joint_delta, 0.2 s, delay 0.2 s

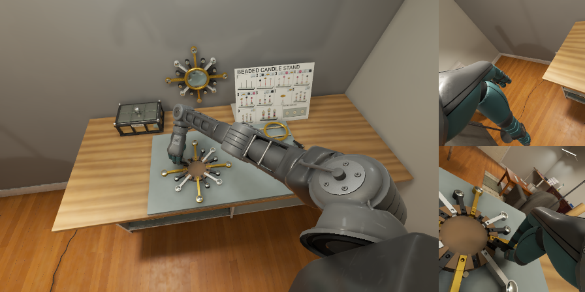R joints 45 32 -15 26 75 -96 -127, 535 -433 56, 6 16 -98, -14 98 15, 0, tips 15 36 124, 16 57 126, 6 44 65, -10 42 58. L joints 77 37 -58 111 53 -100 60, 548 119 442, 0 0 -100, -100 0 0, 96, tips 15 12 123, 21 -106 124, 4 -106 125, -13 -107 122. Torso joints 540. Base. Head -68 54. Camera 188 -68 815, 22 -55 -81, -93 -38 0

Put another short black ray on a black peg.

R561480484386482505442500t501508498i501493497m500500500r500500500 L499500500501500500501500 B500500500
